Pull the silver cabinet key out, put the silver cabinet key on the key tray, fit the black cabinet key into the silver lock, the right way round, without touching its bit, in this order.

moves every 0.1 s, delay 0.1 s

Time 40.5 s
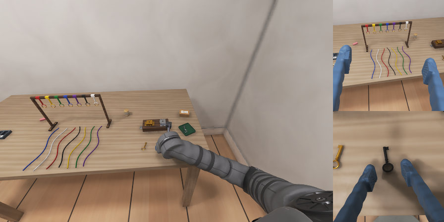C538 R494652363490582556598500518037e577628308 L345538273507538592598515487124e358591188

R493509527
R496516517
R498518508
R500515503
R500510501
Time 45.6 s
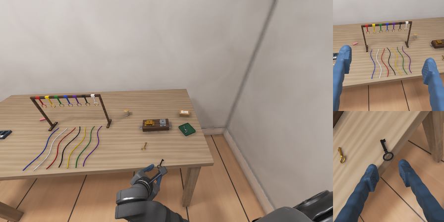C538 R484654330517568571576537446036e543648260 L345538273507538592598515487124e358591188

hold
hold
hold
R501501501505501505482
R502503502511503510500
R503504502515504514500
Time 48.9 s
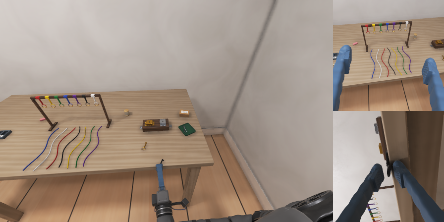C538 R488660339485500599500600500017e580642277 L345538273507538592598515487124e358591188

hold
hold
hold
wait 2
R500486503498499500500
R500474508496498501500
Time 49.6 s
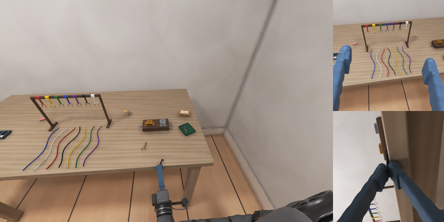C538 R488659340485501599500600499002e580642277 L345538273507538592598515487124e358591188

R500470518490496502500e516488521
R501475528485493504500
R501481534481491505500
R500485536479490505500
R500487537478491505500
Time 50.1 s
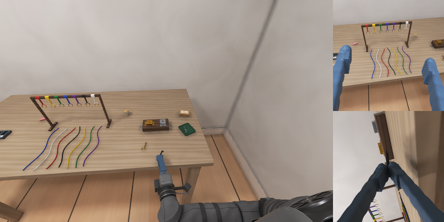C538 R488649350476519595496598479002e588635288 L345538273507538592598515487124e358591188

R500488537477491505500
R500488536476491505500e518469539
R500488536476491504500e517466541
R500487536476492504500e515463542
R501488536476493504500
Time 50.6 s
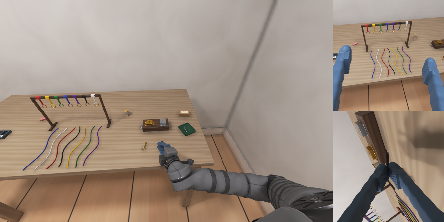C538 R488645365464546581495586449002e595623303 L345538273507538592598515487124e358591188

R501487535475493504500
R501488535475493503500
R502487536475494503500
R502487536475494502500
R502486535475495502500
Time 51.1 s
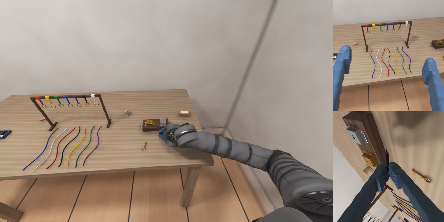C538 R489641380456568558498564423002e597608318 L345538273507538592598515487124e358591188

R501486535475495502500
R502486535475495501500
R502486535475495501500
R501486535475496500500
R501485534475496500500
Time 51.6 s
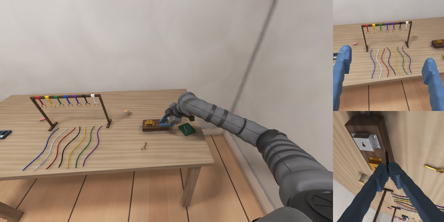C538 R490635395452583528503533406002e589596330 L345538273507538592598515487124e358591188

R501485534475496499500
R501488533476497499500
R501499526480497499500
R500510519486498499500
R501513511
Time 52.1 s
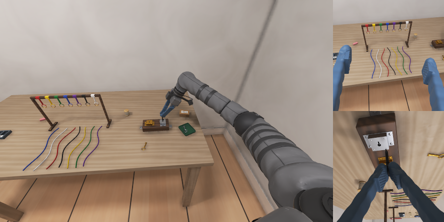C538 R490632406452588500508505400002e573587340 L345538273507538592598515487124e358591188

R501509505497500499500
hold
hold
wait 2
R499502502
R498504504499500500500
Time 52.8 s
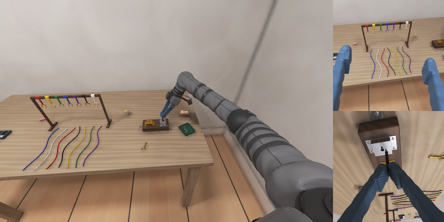C538 R490635408453588496508500400002e567586342 L345538273507538592598515487124e358591188

R497505506
R497505506499500500500
R498504505
R499502503
hold
